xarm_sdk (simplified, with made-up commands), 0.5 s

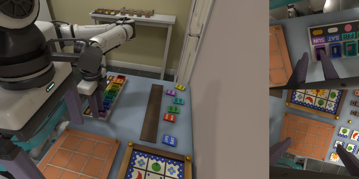R 318 -209 224, 0 0 -100, 0 -100 0, 128. L 282 50 51, 0 0 -100, 11 99 0, 32. Base. Camera 474 -357 504, -9 78 -62, 99 14 3
right.set_servo_cartesian([317.8, -208.5, 223.7, 180.0, 0.0, 0.0])
right.set_gripper_position(850)
left.set_servo_cartesian([281.7, 50.5, 50.8, 179.9, 0.1, 173.9])
left.set_gripper_position(215)
base.move(0.0, 0.0, 0.0)

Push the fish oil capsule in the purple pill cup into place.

right.set_servo_cartesian([317.6, -208.7, 223.8, 180.0, 0.0, 0.0])
left.set_servo_cartesian([282.9, 51.6, 32.4, 180.5, -0.2, 173.4])
base.move(-0.1, 0.0, 0.0)
